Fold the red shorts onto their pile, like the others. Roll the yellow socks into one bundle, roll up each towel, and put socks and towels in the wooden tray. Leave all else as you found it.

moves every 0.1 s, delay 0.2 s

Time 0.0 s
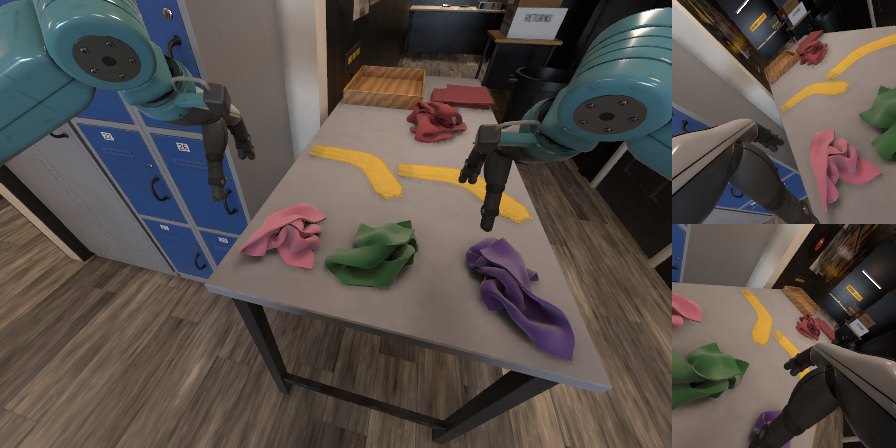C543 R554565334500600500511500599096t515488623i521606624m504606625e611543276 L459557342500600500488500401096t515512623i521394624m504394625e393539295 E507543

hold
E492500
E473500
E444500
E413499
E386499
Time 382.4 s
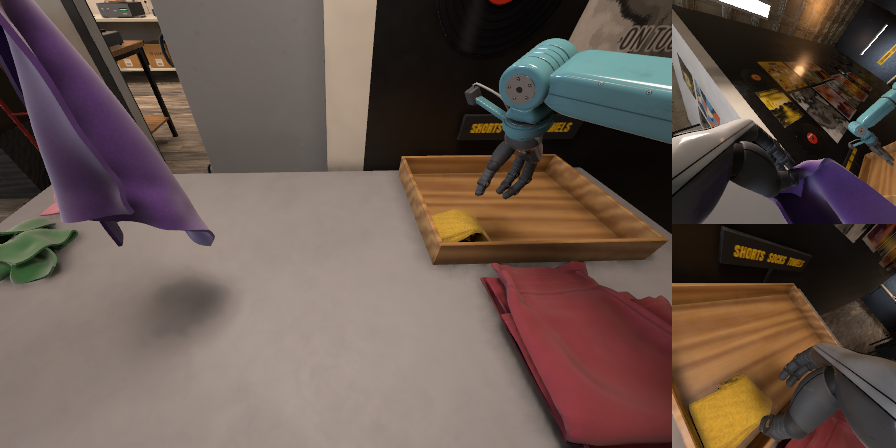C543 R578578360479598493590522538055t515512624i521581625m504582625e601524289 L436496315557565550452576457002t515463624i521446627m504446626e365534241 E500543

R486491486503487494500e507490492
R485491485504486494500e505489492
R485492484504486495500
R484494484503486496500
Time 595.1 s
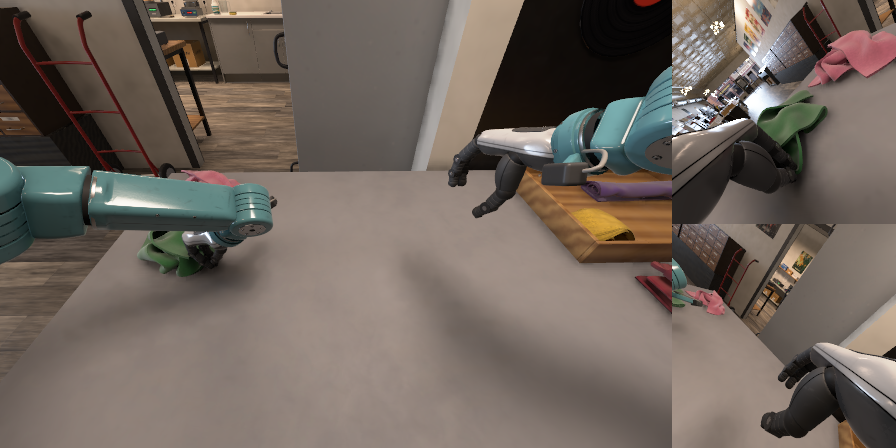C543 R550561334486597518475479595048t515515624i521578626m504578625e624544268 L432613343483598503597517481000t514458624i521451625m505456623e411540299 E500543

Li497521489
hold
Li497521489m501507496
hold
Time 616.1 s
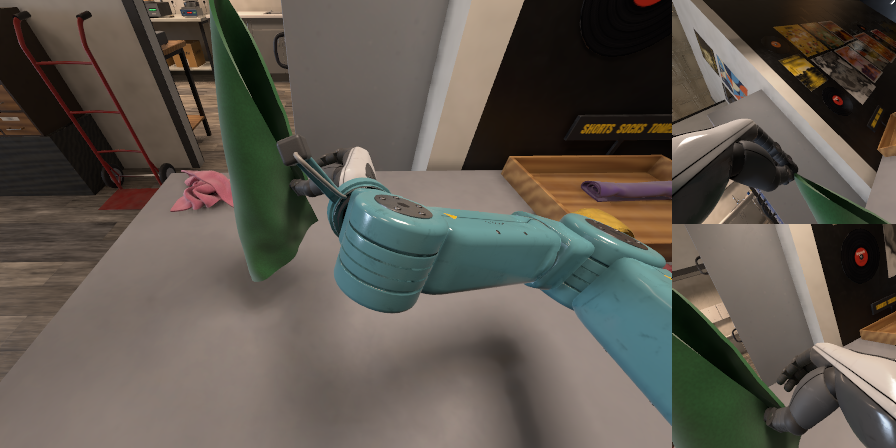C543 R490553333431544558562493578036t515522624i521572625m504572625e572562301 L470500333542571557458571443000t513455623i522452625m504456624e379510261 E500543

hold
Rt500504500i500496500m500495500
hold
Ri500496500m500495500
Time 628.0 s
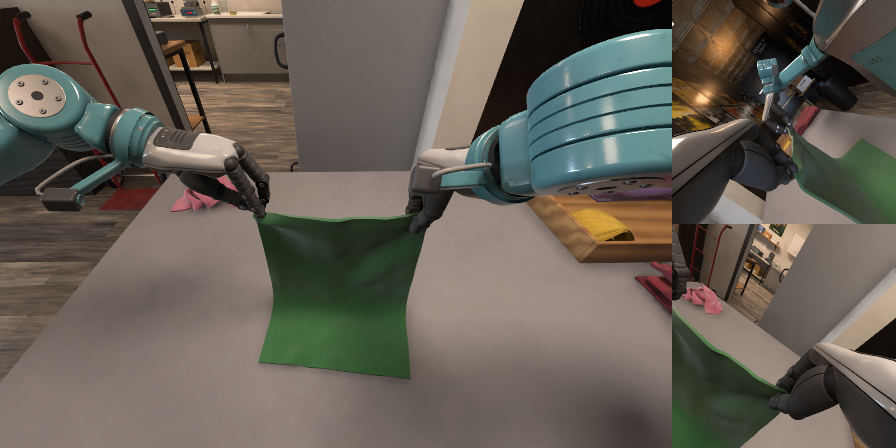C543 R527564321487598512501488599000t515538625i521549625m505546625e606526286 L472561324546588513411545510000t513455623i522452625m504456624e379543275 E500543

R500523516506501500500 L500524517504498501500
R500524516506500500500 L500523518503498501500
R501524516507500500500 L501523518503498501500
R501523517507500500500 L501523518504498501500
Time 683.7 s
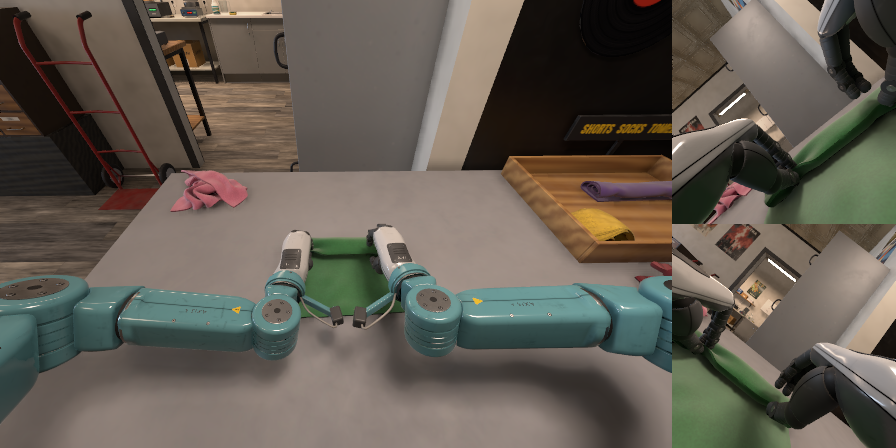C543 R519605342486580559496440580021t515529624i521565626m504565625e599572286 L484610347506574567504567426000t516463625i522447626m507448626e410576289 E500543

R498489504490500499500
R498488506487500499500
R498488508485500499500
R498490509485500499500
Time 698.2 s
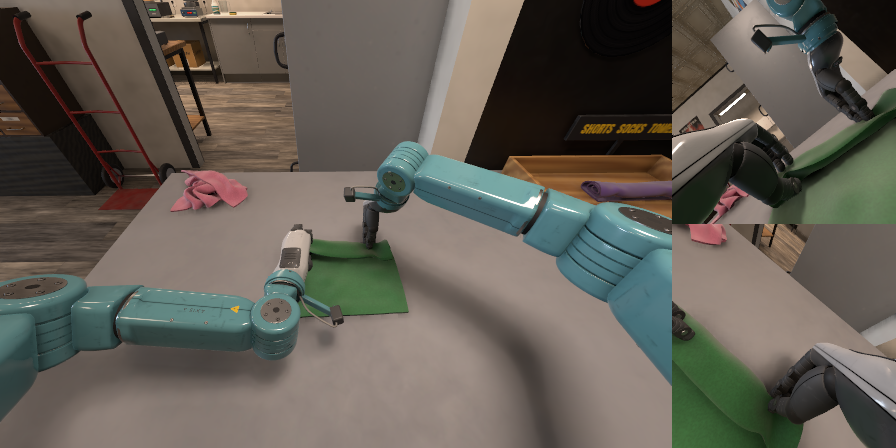C543 R518612357491595471497529596000t515534625i521547625m504548625e579557300 L484608346506574567504567426021t515471624i521436626m504435625e410576289 E500543

L500493491495500500500e498495501
L500491493493500500500
L500493496494500500500
hold
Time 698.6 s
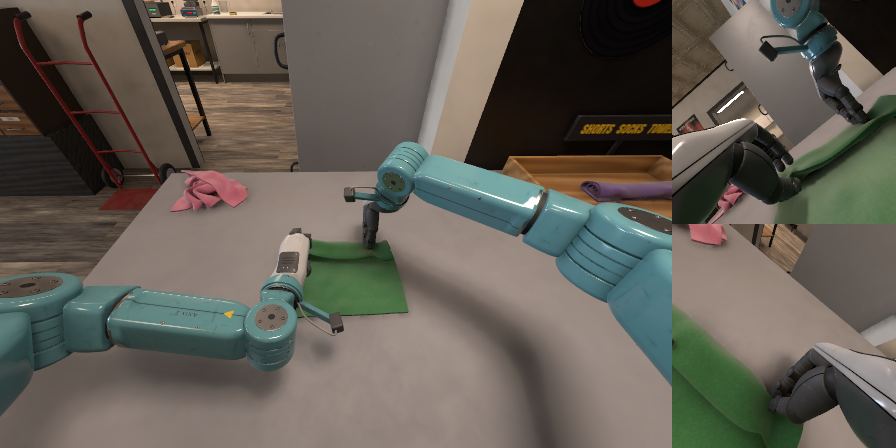C543 R518612357491595471497529596000t515534625i521547625m504548626e579557300 L483606341506577563504563422020t515471624i521436626m504435625e409574290 E500543

hold
hold
hold
L500497502497500500500t500502500i500498500m500498500
L499493503493500500500t500503500i500497500m500497500
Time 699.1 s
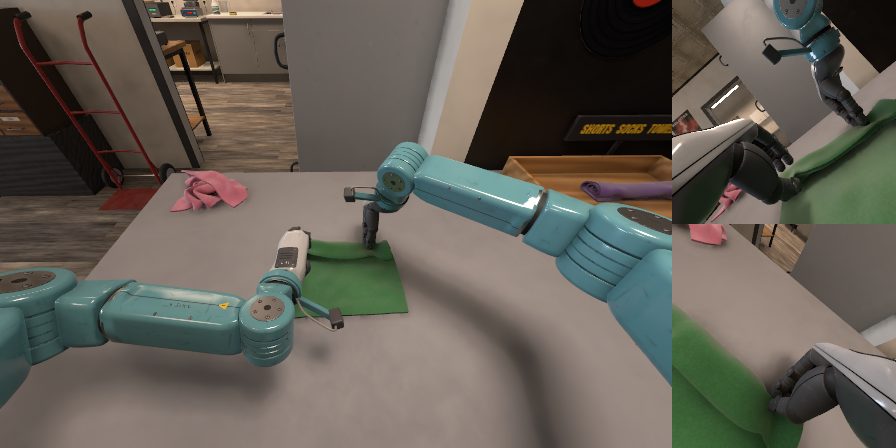C543 R518612357491595471497529596000t515534625i521547625m504548626e579557300 L483605341506580560504560420020t515471624i521436626m504435625e408573290 E500543

L499490504489501499500
L498489506487501499500
L498489508486501499500
L499491509485501499500
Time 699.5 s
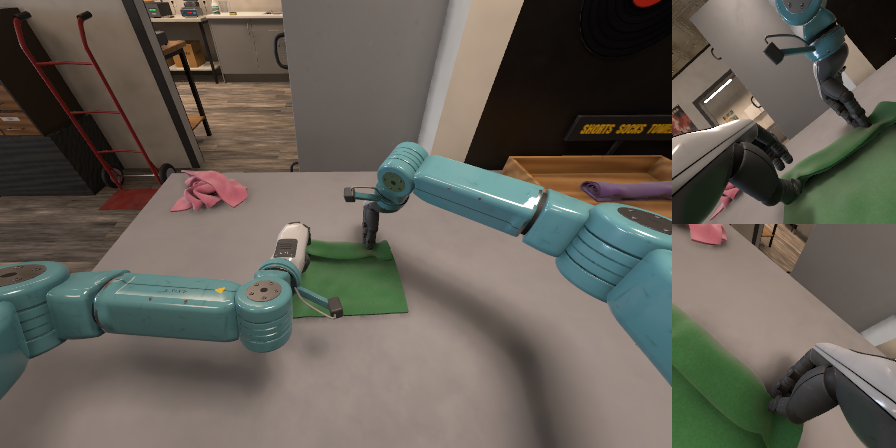C543 R518612357491595471497529596000t515534625i521547625m504548626e579557300 L483602341507585552504552415025t515473625i521433626m504433625e407570291 E500543

L500494510485500499500e501484507
L500497510485500499500
L500499512485500499500
L501500514485500499500
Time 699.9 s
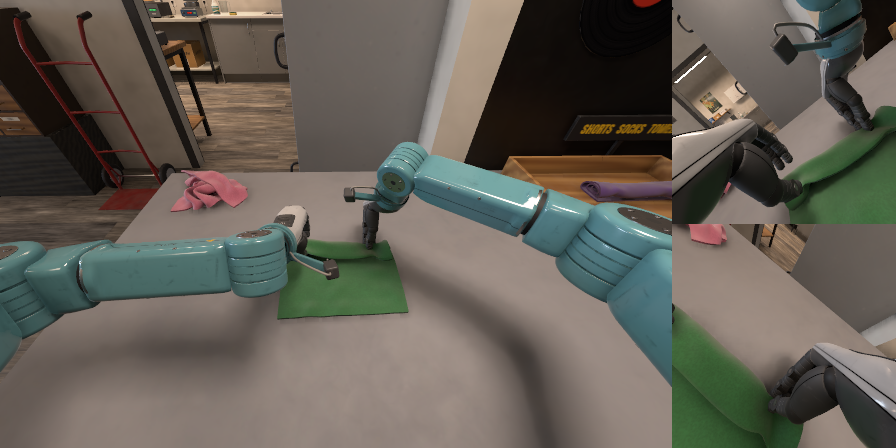C543 R518612357491595471497529596000t515534625i521547625m504548626e579557300 L483599345508595530504530405026t515474625i521433626m504432625e407562294 E500543

L501501516485500500500
L500502518485500500500
L500504520485500499500
L500505520486500499500
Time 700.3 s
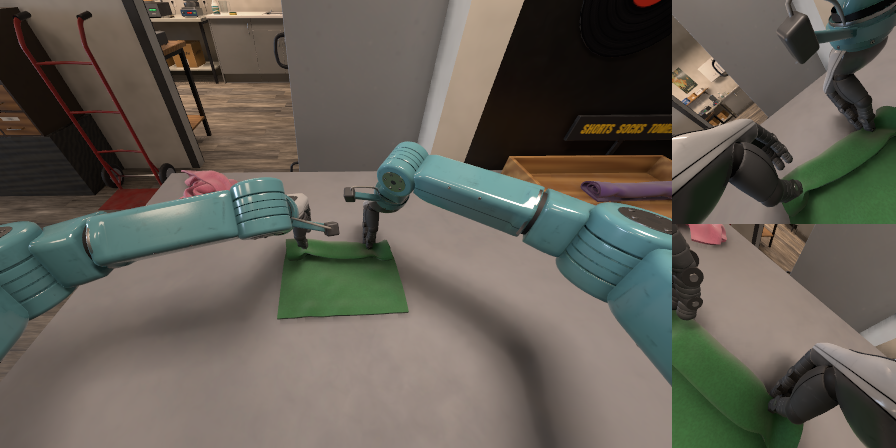C543 R518612357491595471497529596000t515534625i521548625m504548626e579557300 L483599349509599510504510401026t515474625i521433626m504432625e410560296 E500543

L500505517489500500500
L501504512492500500500
L501502506
L500501502
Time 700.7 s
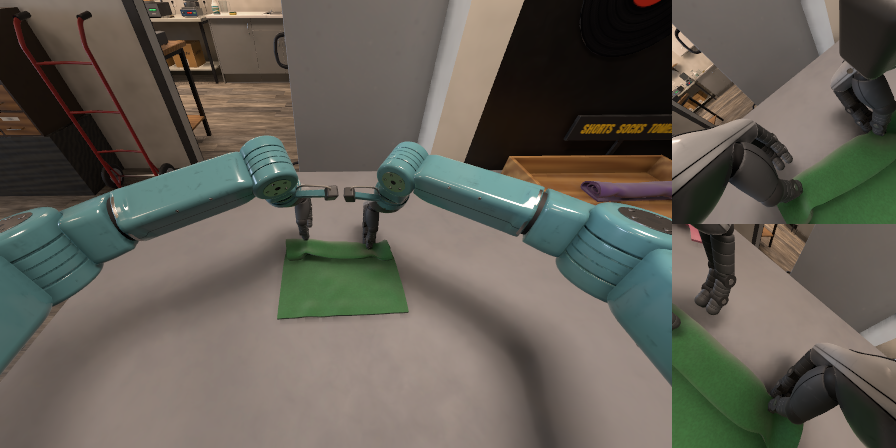C543 R518612357491595471497529596000t515534625i521548625m504548626e579557300 L483601357510599488504488401026t515474625i521433626m504432625e418557299 E500543

hold
L499501501500500500500
hold
L500500500
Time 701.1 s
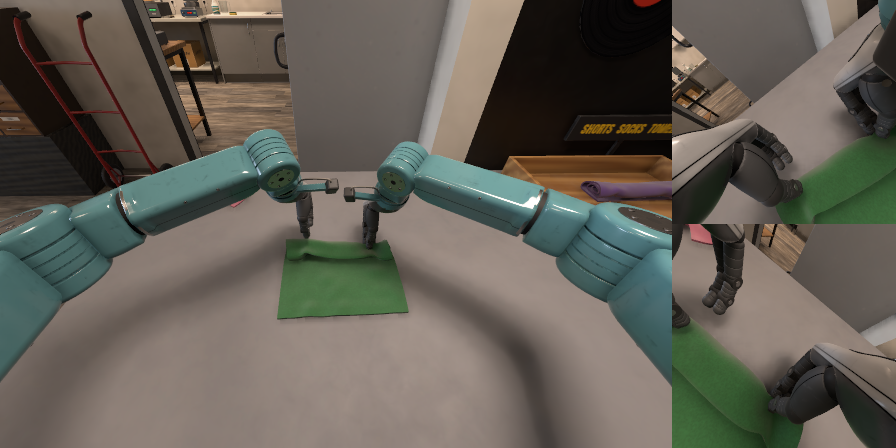C543 R518612357491595471497529596000t515534625i521548625m504548626e579557300 L483601358510599486504486401026t515474625i521433626m504432625e418557299 E500543

Li500501500m500501500
L500503500
L500506499
L500509498
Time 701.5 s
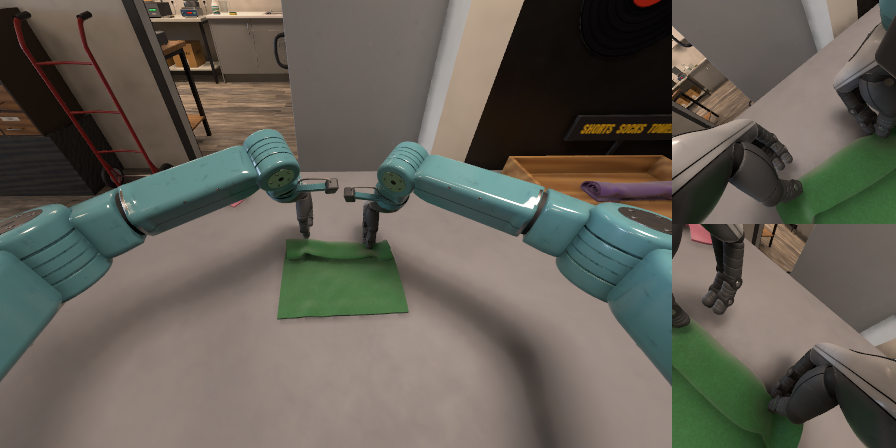C543 R518612357491595471497529596000t515534625i521548625m504548626e579557300 L483601358510599486504486401026t515474624i521433626m504433625e418557299 E500543

L501511498
L500513499500501500500e498503499
L500513499
L500512499502500500500
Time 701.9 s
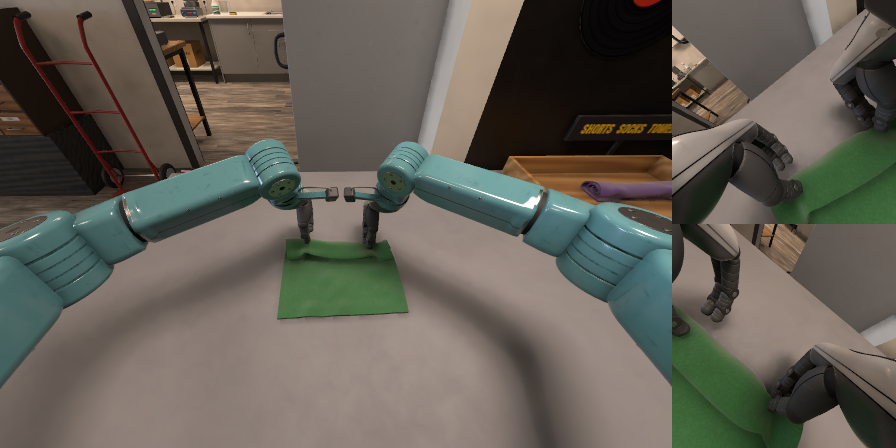C543 R518612357491595471497529596000t515534625i521548625m504548626e579557300 L483606357510599486503486401025t515474624i521434626m504433625e417559299 E500543

L500512499
L500510499502500500500
L500508499502500500500t500499500
L500505500
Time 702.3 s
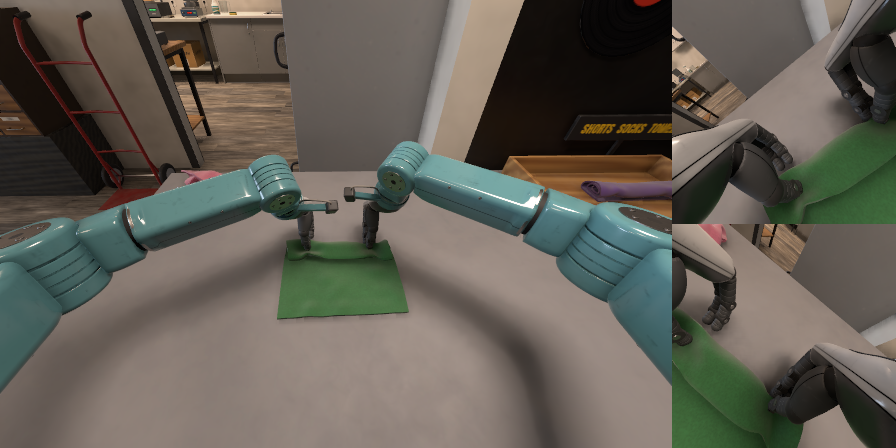C543 R518612357491595471497529596000t515534625i521548625m504548626e579557300 L483610357510599488503488401025t515474624i521434626m504433625e417561298 E500543

hold
hold
L500503500498500500500t500497500i500504500m500502500
L500503500495500500500t500495500i500506500m500504500
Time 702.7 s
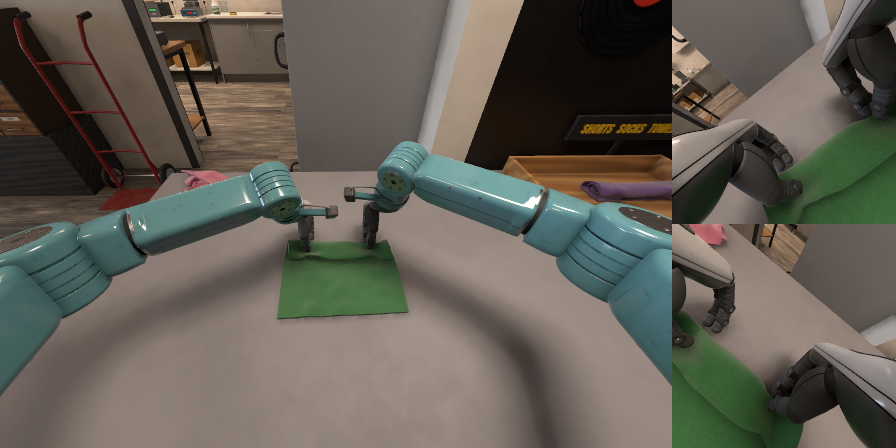C543 R518612357491595471497529596000t515534625i521548625m504548626e579557300 L483612356510599490503489401025t515473624i521434626m504433625e416562298 E500543

L500502500493500500500i500506500m500504500
L500502500493500500500t500495500i500506500m500504500
L500502500494500500500t500495500i500506500m500504500
L500502499494500500500t500495499i500507499m500505500
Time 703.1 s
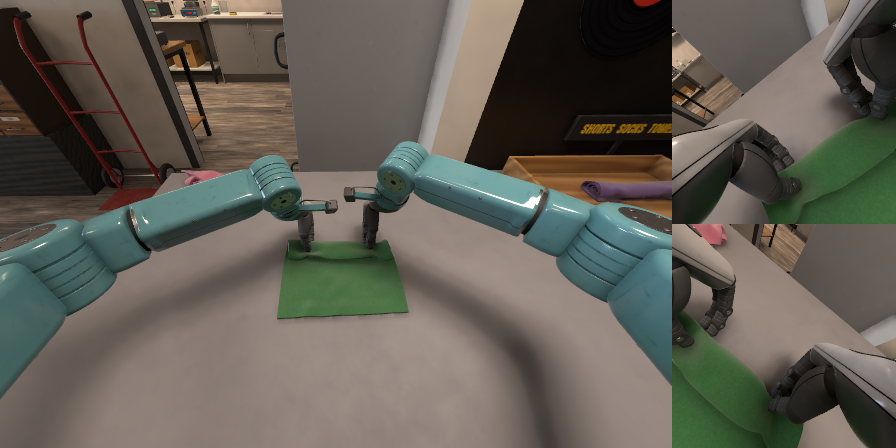C543 R518612357491595471497529596000t515534625i521548625m504548626e579557300 L483612356510598482503482402017t515470625i521439626m504437625e418562298 E500543

L500502499493500500500t500494499i500508499m500505500
L500502499494500500500t500498499i500508499m500505500
L500502500496500500500i500508499m500505500
Li500508498m500506499
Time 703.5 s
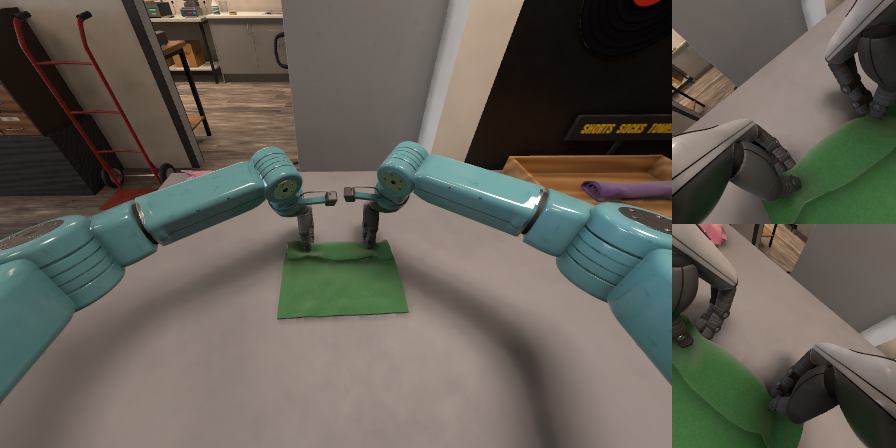C543 R518612357491595471497529596000t515534625i521548625m504548626e579557300 L483612355510596473503472404010t515469625i522445626m504442626e421561299 E500543

Lm500506499
Lt500497499m500506499
Lm500506500
Lm500506500
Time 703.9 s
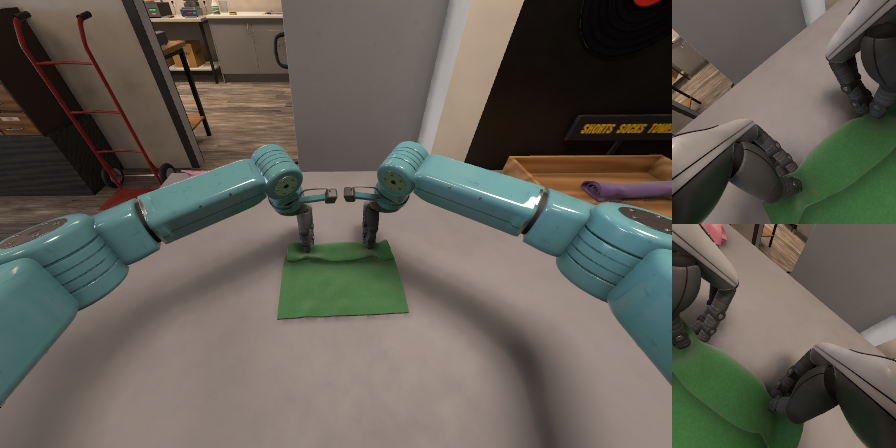C543 R518612357491595471497529596000t515534625i521548625m504548626e579557300 L483612355510595471503471404008t515472625i522450625m504447626e421561300 E500543

Lt500490498i499504498m500502498
Lt502477494i498512495m501506496
Lt503466487i497519491m501509494
L500501500t504464485i497520490m501511494
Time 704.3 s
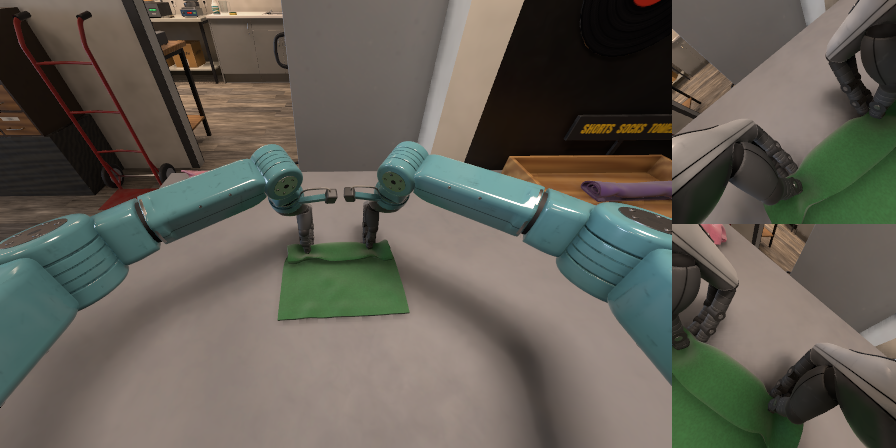C543 R518612357491595471497529596000t515534625i521548625m504548626e579557300 L483612355510595471503471404006t515472625i522452625m504450626e421561300 E500543

Lt504465485i496520489m501511494
Lt504464485i497520489m502511495
hold
Lt504464484m503511495
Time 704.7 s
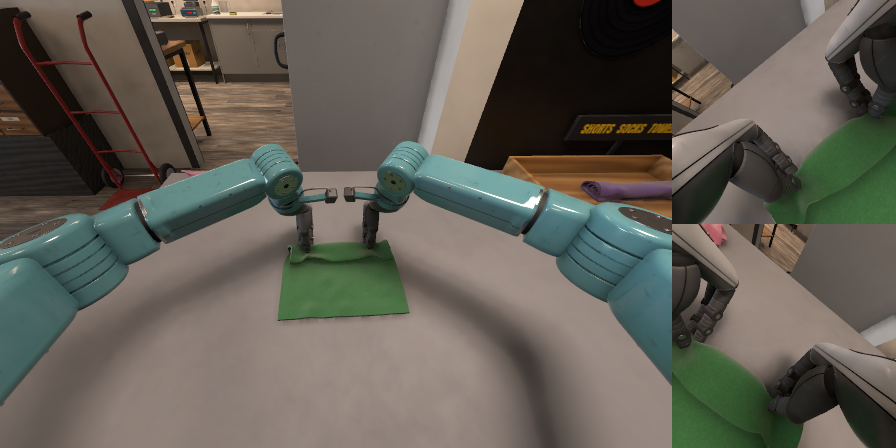C543 R518612357491595471497529596000t515534625i521548625m504548626e579557300 L483612355510595471503471404001t515469625i521454624m502452624e421561300 E500543

Lt504464484
Lm502512494
R501499500502500500500 L500499500502500500500t504463484
R501495500505500500500 L500495500505500500500
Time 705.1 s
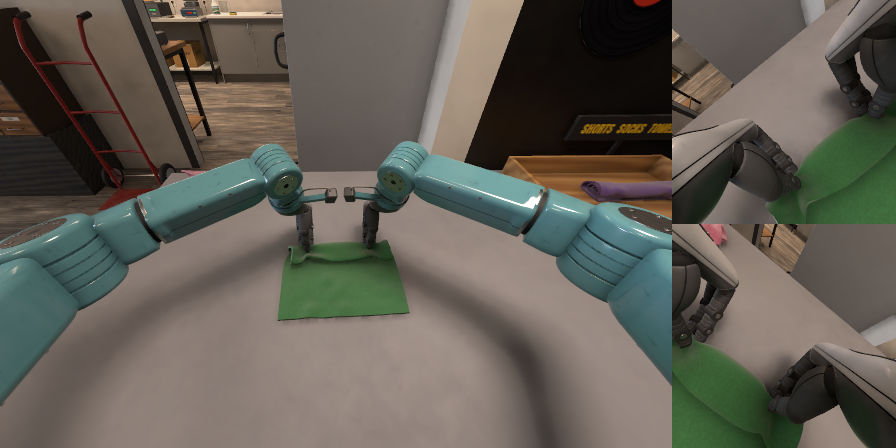C543 R518612357491595471497529596000t515534625i521548625m504548626e579557300 L483612355510595471503471404000t515468625i521453624m502453625e421561300 E500543

R500491500509500500500 L500490500509500500500
R500487500512500500500 L500486501512500500500
R500486502514500500500 L500485502514500500500
R500486503514500500500 L500486502515500500500e489495497
